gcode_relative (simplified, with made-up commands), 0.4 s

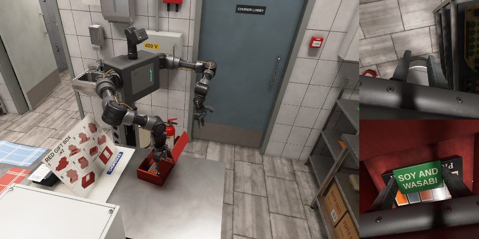R 539 -287 928, 10 2 -99, 25 -97 0, 79. L 526 180 942, 21 -3 -98, 2 -100 4, 30. Base. Camera 1173 -1037 1930, -47 68 -57, 81 59 4

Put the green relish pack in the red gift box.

T1 G91 G1 X0.2 Y-0.3 Z-1.1 A0.0 B0.1 C0.0 S86.6
